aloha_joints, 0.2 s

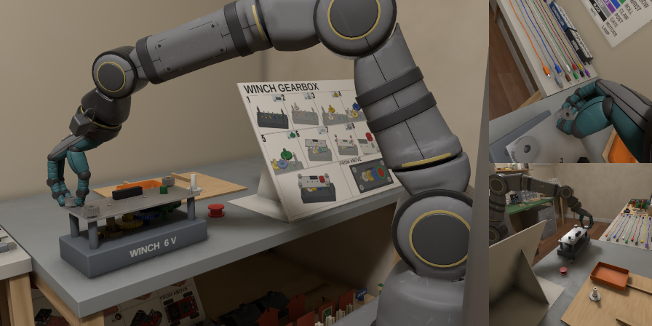R joints -26 17 7 90 -13 38 18, 504 270 100, -1 -1 -100, 92 38 -2, 15, tips 13 26 104, 20 54 105, 5 54 105. Torso joints 387. Base. Camera -160 508 290, 73 -65 -20, -67 -75 -1
[-0.453, 0.299, 0.125, 1.572, -0.232, 0.663, 0.308, 0.19, 0.013, 0.026, 0.104, 0.020, 0.054, 0.105, 0.005, 0.054, 0.105, 0.387, 0.000, 0.000, 0.000]

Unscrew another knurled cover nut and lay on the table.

[-0.067, 0.401, 0.445, 1.472, 0.238, 0.763, -0.693, 0.00, 0.014, 0.040, 0.099, 0.019, 0.044, 0.102, 0.005, 0.045, 0.101, 0.387, 0.000, 0.000, 0.000]
